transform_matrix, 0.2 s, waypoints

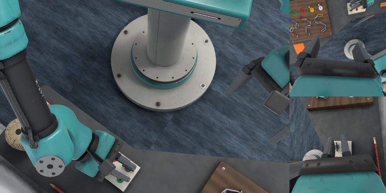R 639 23 67, 19 80 -57, 97 -22 1, 20. L 502 228 311, 45 -29 -84, -65 -76 -8, 94. Camera 685 82 854, -28 -7 -96, -26 97 0
right matrix: 0.115 0.974 0.193 0.639 0.555 -0.224 0.801 0.023 0.824 0.015 -0.566 0.067; gripper: 0.020
left matrix: 0.617 -0.647 0.448 0.502 -0.581 -0.758 -0.295 0.228 0.531 -0.079 -0.844 0.311; gripper: 0.094

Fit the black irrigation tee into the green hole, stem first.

right matrix: 0.116 0.974 0.193 0.635 0.555 -0.224 0.801 0.025 0.824 0.014 -0.567 0.060
left matrix: 0.617 -0.647 0.448 0.501 -0.581 -0.758 -0.295 0.228 0.531 -0.079 -0.844 0.311
